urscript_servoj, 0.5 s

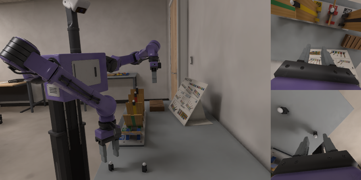R joints 114 39 37 111 81 58 58, 450 -207 68, 0 0 -100, -24 -97 0, 49. L joints 162 86 34 128 60 124 -153, 371 339 297, 0 0 -100, -49 87 0, 38. Torso joints 818. Base. Camera 940 -719 472, -55 81 -19, 83 55 -5
servoj([1.9913, 0.6865, 0.6532, 1.9330, 1.4140, 1.0203, 1.0187]) # right
rq_move(123) # right
servoj([2.8325, 1.4945, 0.5867, 2.2414, 1.0441, 2.1633, -2.6634]) # left
rq_move(151) # left
set_torso([0.818])
set_base([0.000, 0.000, 0.0000])

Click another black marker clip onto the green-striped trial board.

servoj([1.8978, 0.6561, 0.6554, 1.8783, 1.3867, 0.9540, 1.0568]) # right
rq_move(159) # right
servoj([2.8318, 1.4937, 0.5865, 2.2405, 1.0450, 2.1623, -2.6634]) # left
set_base([0.000, 0.000, 0.0002])
